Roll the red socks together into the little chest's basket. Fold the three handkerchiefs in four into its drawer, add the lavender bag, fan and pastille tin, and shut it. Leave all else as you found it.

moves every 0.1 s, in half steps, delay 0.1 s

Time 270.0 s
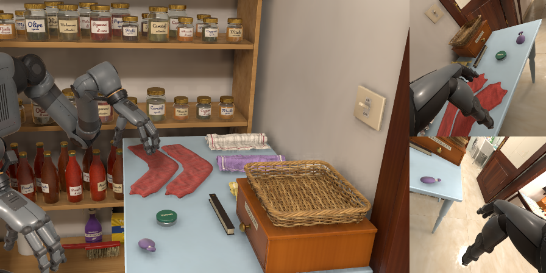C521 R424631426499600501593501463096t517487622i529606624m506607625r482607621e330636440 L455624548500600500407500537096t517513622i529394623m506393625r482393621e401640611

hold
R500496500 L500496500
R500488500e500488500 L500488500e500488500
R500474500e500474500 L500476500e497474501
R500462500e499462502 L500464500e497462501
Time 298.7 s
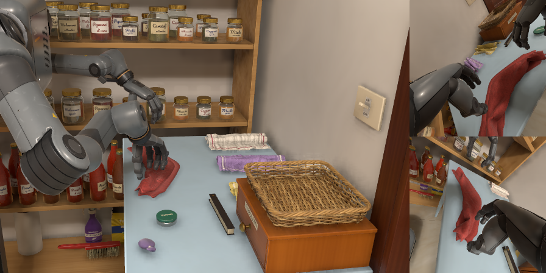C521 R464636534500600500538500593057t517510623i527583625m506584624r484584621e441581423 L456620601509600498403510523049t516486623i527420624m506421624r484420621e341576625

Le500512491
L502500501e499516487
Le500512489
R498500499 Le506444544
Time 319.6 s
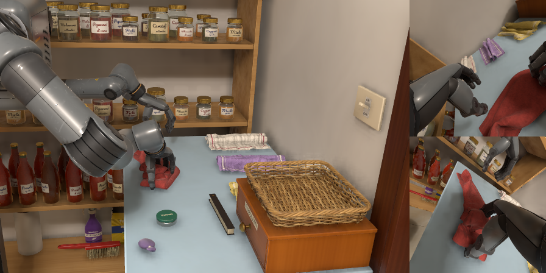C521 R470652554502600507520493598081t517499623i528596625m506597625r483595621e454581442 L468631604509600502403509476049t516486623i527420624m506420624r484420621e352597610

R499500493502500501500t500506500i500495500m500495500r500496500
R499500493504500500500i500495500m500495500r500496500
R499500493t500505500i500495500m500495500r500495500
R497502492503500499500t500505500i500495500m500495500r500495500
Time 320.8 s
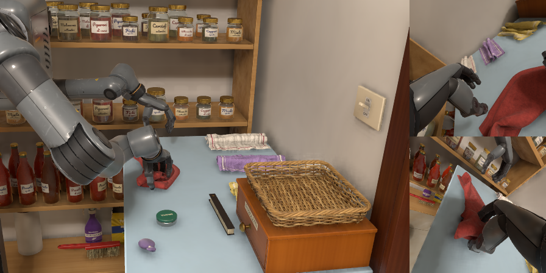C521 R469652550503599514520486597047t516515623i526578625m506579625r485578621e450582435 L468631604509600502403509476049t516486623i527420624m506420624r484420621e352597610

R500502496503500499500t500503500m500495500
R499502497t501501500m500499500r500496500
Rt501510499i500494499m500497499r500494500
Rt502518497i499489498m500495499
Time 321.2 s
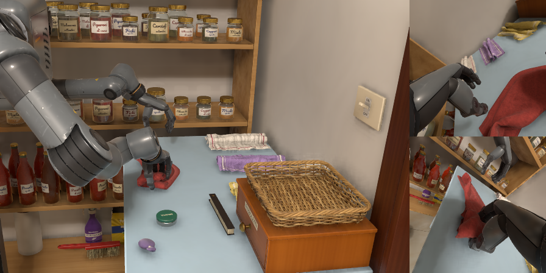C521 R469652549504599515520485597040t516518623i526574625m506575625r485574621e449582434 L468631604509600502403509476049t516486623i527420624m506420624r484420621e352597610

Rt502520496i499488498m500494499r500496500
Rt500494502i500504501m500501501r500504500
Rt499487503i501510502m500503501
R500500500t499485503
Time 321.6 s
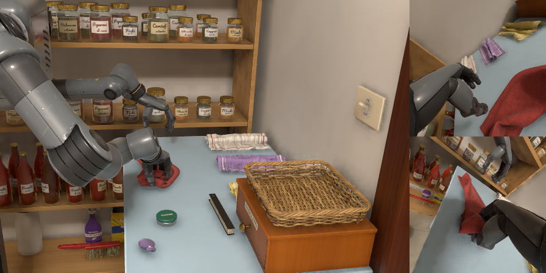C521 R469652549504599515520485597024t518529622i525568624m506571624r485571621e449582434 L468631604509600502403509476049t516486623i527420624m506420624r484420621e352597610

Ri500504500
Rt499495500
Rt499495500i500499500
Rt499495500i500499500
Rt499498500m500499500r500498500
Rt500501500i500498500r500494500
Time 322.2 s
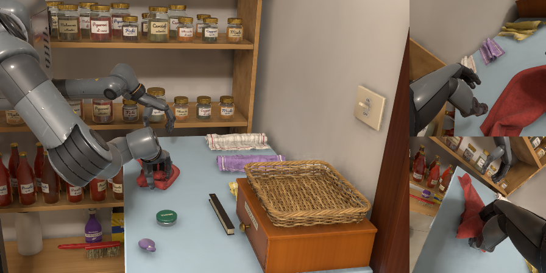C521 R469652549504599515520485597037t517520623i526574625m506573625r485574621e449582434 L468631604509600502403509476049t516486623i527420624m506420624r484420621e352597610

Rt501514498i499492499m500496499
Rt502526494i499485497m500493498
Rt503531490i499482495m500490497r500497500
Rt503524491i499485496m500490498r500495500
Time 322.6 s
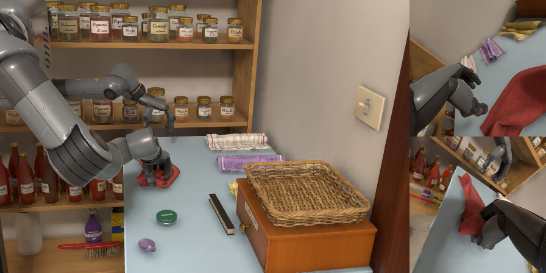C521 R469652549504599515520485597012t518537620i525564623m506568623r486568621e449582434 L468631604509600502403509476049t516486623i527420624m506420624r484420621e352597610

Rt502515494i499488497m500492499r501494500
Rt502515494i499487496m500493499
Rt499493503i500501501m500501501r500497500
Rt500505500i500494499m500498500r500497500
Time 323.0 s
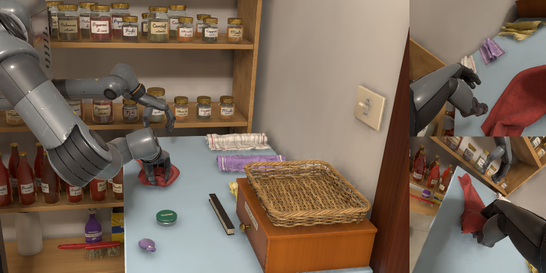C521 R469652549504599515520484597006t518540620i525562624m506564624r486562621e449582434 L468631604509600502403509476049t516486623i527420624m506420624r484420621e352597610

Rt501513496i499489497m500495499r500497500
R500500500499500502500t502518493i499487496m500493498r500497500
R499498502497500501500t502515494i499488496r500497500
R501494503490500502500t501511496i499490497m500495498
R502490505483500503500t501506498i499493498m500497499
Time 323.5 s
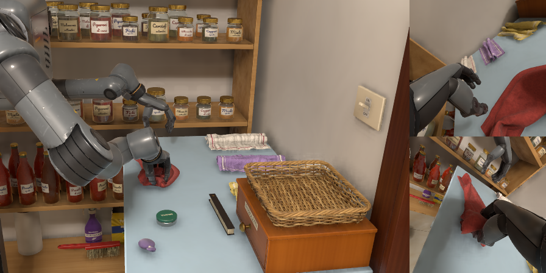C521 R469652549503599514520486597005t518541621i525562624m506563624r486559621e449582434 L468631604509600502403509476049t516486623i527420624m506420624r484420621e352597610

R503488508479500504500t500499501i500497500m500499500
R502486510476498505500t500498501i500498500
R500488509473498506500r500499500
R501490507472498505500t500499500r500498500
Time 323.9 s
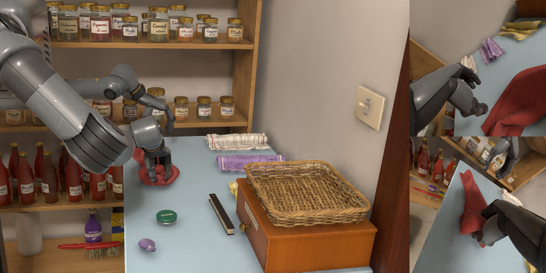C521 R469650550501600502520498598007t517538622i525562625m506563624r486558621e457577440 L468631604509600502403509476049t516486623i527420624m506420624r484420621e352597610

R500494509472498505500
R501496512472498505500t500499500
R502496514470498504500i500500499
R502496514465496504500e527472573
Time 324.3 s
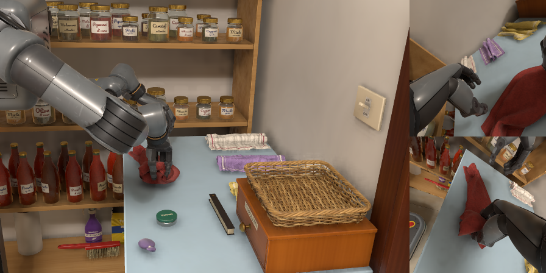C521 R469648551497598478517522596009t517535623i525561625m506562624r487556621e464572451 L468631604509600502403509476049t516486623i527420624m506420624r484420621e352597610

R501498513463496503500e522472582
R501498513463496503500t500502500i500499500
R502498516463496505500t500505499i500497500m500499500
R502500516463496505500t500506499m500498500
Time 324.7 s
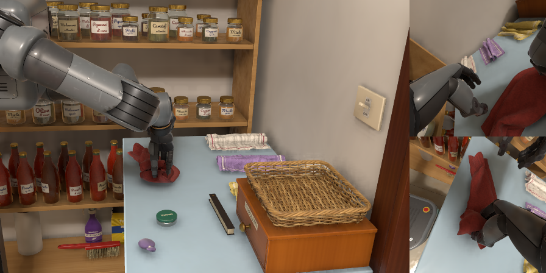C521 R469648552495590456514544589010t517535623i525561624m506562624r487556621e468567468 L468631604509600502403509476049t516486623i527420624m506420624r484420621e352597610

R500502515465496504500t500503499m500499500
R501502513465498504500t500501500i500499500
R501500512468498503500t500496500i500501500r500502500
R500500511470496504500t500495500r499506500
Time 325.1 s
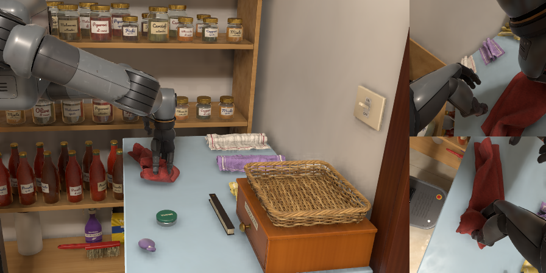C521 R469647555493572431509570571008t517536623i525560624m506561624r487556621e466565487 L468631604509600502403509476049t516486623i527420624m506420624r484420621e352597610

R500502509474496504500t500495500i500501500
R500502509479498502500
R500500504485498500500t500500501
R499500502491498500500
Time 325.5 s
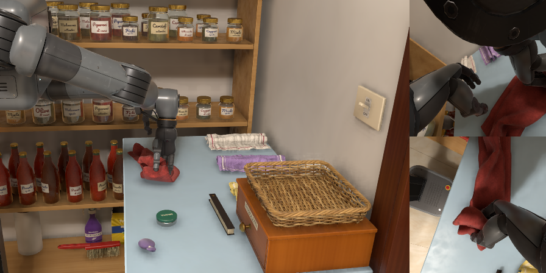C521 R470647556493558419505582557013t517531623i525561624m506561624r486561621e460565501 L468631605509600502403509476049t516486623i527420624m506420624r484420621e352597610

hold
hold
hold
hold
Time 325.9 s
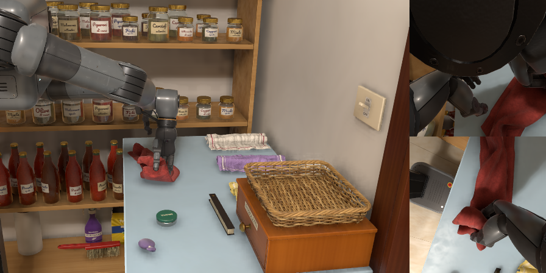C521 R469647557493553415504585553013t517532624i525561624m506561624r486562621e457566504 L468631604509600502403509476049t516486623i527420624m506420624r484420621e352597610

hold
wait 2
R502500501504500500500t500498499i500502500m500502500r500502500
R501500503507500499500m500503500
R501500503512500499500t500496499i500504500m500504500r500504500
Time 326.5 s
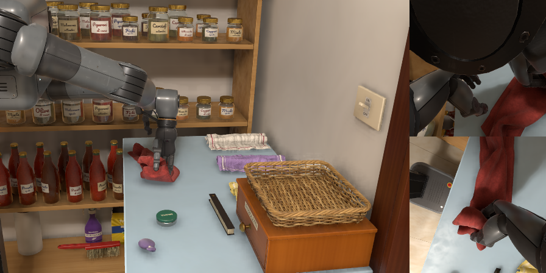C521 R470647557493554416505584554013t517532624i525562624m506561624r486562621e458566503 L468631605509600502403509476049t516486623i527420624m506420624r484420621e352597610

R501500503515500500500
R501498503520500500500t500496500i500504500m500504500r500504500
R500498504521500498500i500503500
R500498504521500498500t500496500i500504500m500504500r500504500
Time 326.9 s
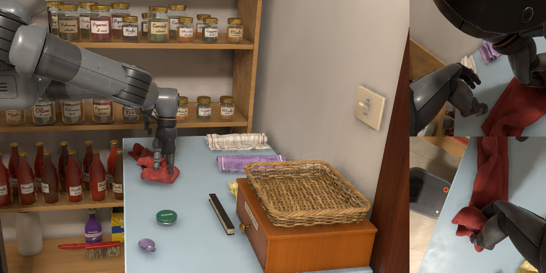C521 R470647558494563422505578563021t517528623i525566624m506565624r486566621e462565497 L468631604509600502403509476049t516486623i527420624m506420624r484420621e352597610

R498500504521500498500m500503500
R501500503521500498500t500495500i500505500m500505500r500505500e517496462
R500498504522500499500t500497500i500503500m500503500r500503500
R502498505524500500500t500494500i500505500m500506500r500505500
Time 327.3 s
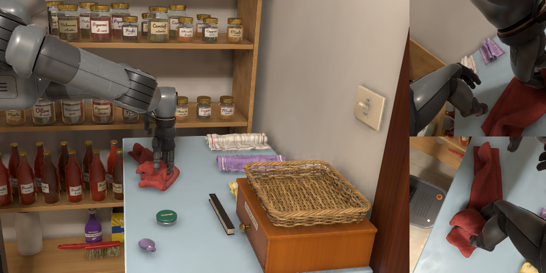C521 R470648559495574433506567574030t517524623i526570624m506570624r485570621e465565489 L468631604509600502403509476049t516486623i527420624m506420624r484420621e352597610

R502498505525500498500t500497500i500502500m500503500r500502500
R500498504525500498500t500494500i501506500m500506500r499505499
R499498506525500498500t500497500i500503500m500502500r500502499
R499500506522500499500t500494500i501506500m500506500r499506500
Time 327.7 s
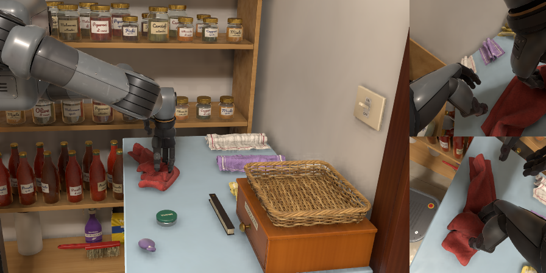C521 R470648561496585448507552585039t517519623i526575625m506575624r485575621e467566480 L468631604509600502403509476049t516486623i527420624m506420624r484420621e352597610

R500500504521500498500t500498500i500502500m500502500r500503500
R502500505518500499500t500493500i501506500m500507500r499507500
R501500507515500500500t500498500i500502500m500502500r500502500
R501502507513500499500t500493500i501507500m500507500r499506500
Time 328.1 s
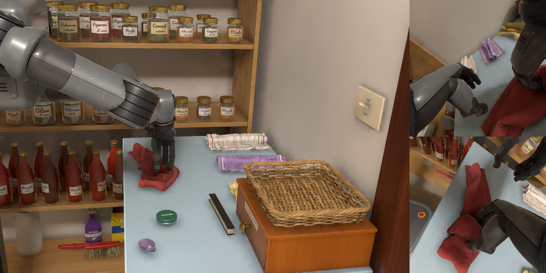C521 R470648563497592462508538592049t517514623i527580625m506580624r484580621e467568472 L468631604509600502403509476049t516486623i527420624m506420624r484420621e352597610

R499502508512500499500t500498500i500501500m500501500r500501500
R501500507512500499500t500493500i501506500m500506500r499506500
R500502504512500499500t500498500i500501500m500501500r500502500
R500502504509500500500t500493500i501507500m500507500r499507500
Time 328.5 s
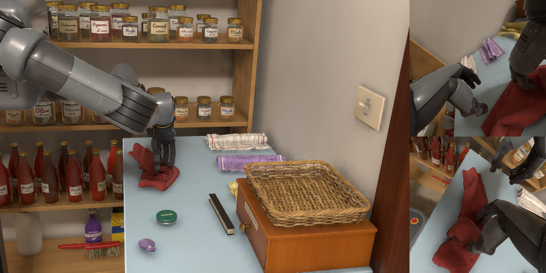C521 R470648565498596471508529595059t517509623i527584625m506585624r484585621e467570469 L468631604509600502403509476049t516486623i527420624m506420624r484420621e352597610

R500500504504500500500t500494500i501506500m500506500r499506500
R501500503503500499500
hold
hold
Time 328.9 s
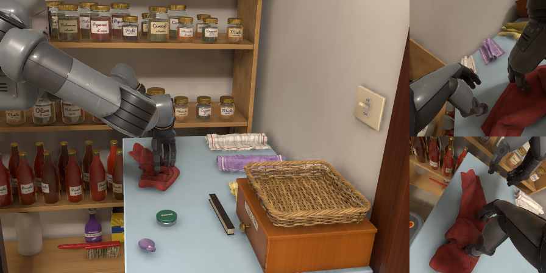C521 R471648566498597475508525596072t517503623i528591625m506591624r483591621e466571468 L468631604509600502403509476049t516486623i527420624m506420624r484420621e352597610

hold
R500488500502500501500
R500478500
R500470500504500500500
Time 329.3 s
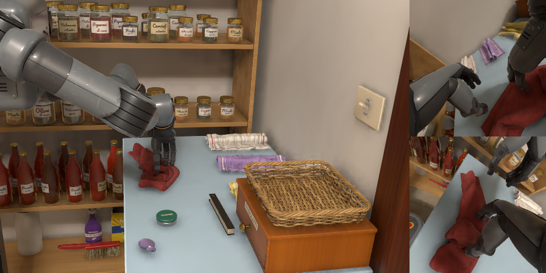C521 R470647566498597476508524597074t517501623i528592625m506592624r483592621e466571467 L468631604509600502403509476049t516486623i527420624m506420624r484420621e352597610

R498468499507500499500
R499472497507500499500e505486483
R501478498507500499500t500502500i500498500m500499500r500498500
R500488496509500500500
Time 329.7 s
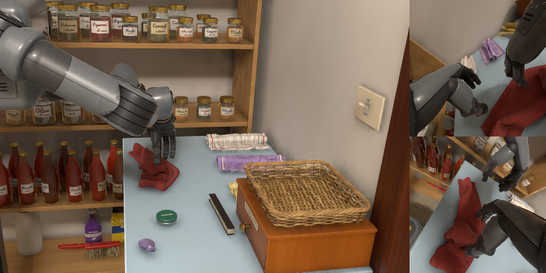C521 R471641566499598481508519598074t517501623i528592625m506592624r483592621e467569464 L468631604509600502403509476049t516486623i527420624m506420624r484420621e352597610

R498498490511502500500t500503500i500497500m500497500r500497500
R499500482512502499500t500505500m500499500
R499500473514504498500t500510500i500495500m500497500r500497500
R497500468516504498500t500503500i500499500m500499500
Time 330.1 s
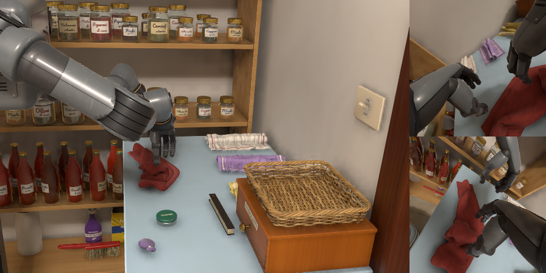C521 R470640564500599489510511599068t517505623i527589625m506590624r484590621e466570458 L468631605509600502403509476049t516486623i527420624m506420624r484420621e352597610

R495502463516504498500t500508500i500494500m500496500r500496500
R496502459516504498500t500499500i500498500m500496500
R495502456517504497500t500500501i500497500m500498500
R494500454517502497500t500498500i500499500m500497500r500498500
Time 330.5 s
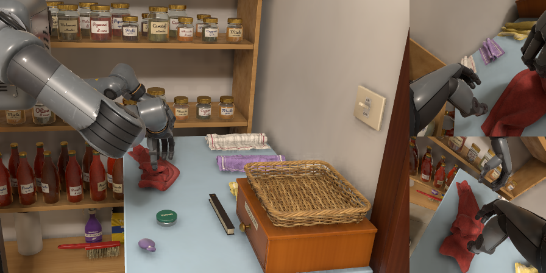C521 R470640556501600502513498599058t517511623i527585625m506586624r484586621e461573445 L468631604509600502403509476049t516486623i527420624m506420624r484420621e352597610

R494500454516502498500t500501500i500497500r500497500
R496502455516504498500t500503500i500498500m500499500r500497500
R496502455516504498500t501512499i499493500m500497500r500496500
R496502459516504498500t500503500i500498500m500496500
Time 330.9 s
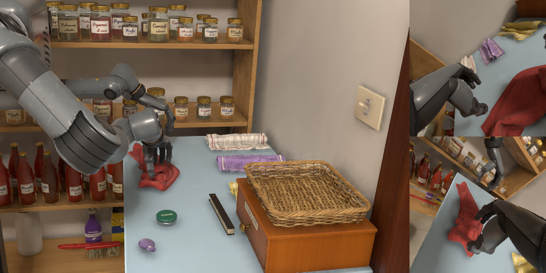C521 R469640547503599514516485598055t517511624i527582625m506585624r484583621e453575431 L468631604509600502403509476049t516486623i527420624m506420624r484420621e352597610

R497500463514502498500t500508500i500495500r500496500
R497502468512502499500t500498500i500499500r500498500
R498500475509502500500t500502500i500498500r500498500
R499502487t500497500i500501500m500498500
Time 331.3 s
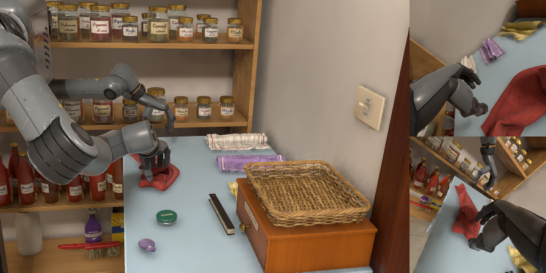C521 R468640539505597524518475595045t517518623i526578625m506581624r485579621e445575422 L468631604509600502403509476049t516486623i527420624m506420624r484420621e352597610

hold
Rm500498500
R500500500
R499500502m500501500r500499500 L498500499t501498500i500502500m500502500r500502500
R497498512493500501500t500501500i500499500m500499500 L495506496499496502500t501495500m500501500
